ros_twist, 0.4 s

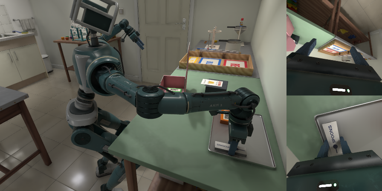R 434 -600 819, -1 -1 -100, 64 76 -1, 36. L 390 338 1011, 59 -19 -79, 31 95 1, 110. Base. Camera 0 -946 1312, 25 84 -48, 95 -31 -5

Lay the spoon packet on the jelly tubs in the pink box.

right_twist: {linear: {x: 0.000, y: 0.000, z: 0.013}, angular: {x: 0.00, y: 0.00, z: 0.03}}
right_gripper: {position: 0.033}
left_twist: {linear: {x: 0.000, y: 0.000, z: 0.000}, angular: {x: 0.00, y: 0.00, z: 0.00}}
left_gripper: {position: 0.110}
cmd_vel: {linear: {x: 0.000, y: 0.000}, angular: {z: 0.000}}
